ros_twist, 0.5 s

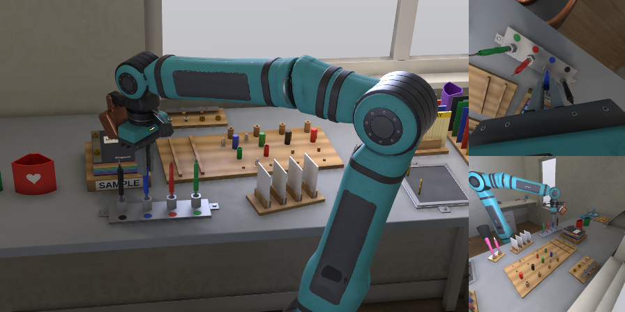R 215 393 119, 0 -2 -100, -89 45 -1, 12. Camera -1189 -23 1047, 84 13 -52, 17 -98 3

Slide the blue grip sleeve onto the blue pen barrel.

twist: {linear: {x: 0.000, y: 0.000, z: -0.006}, angular: {x: 0.00, y: 0.00, z: 0.00}}
gripper: {position: 0.000}
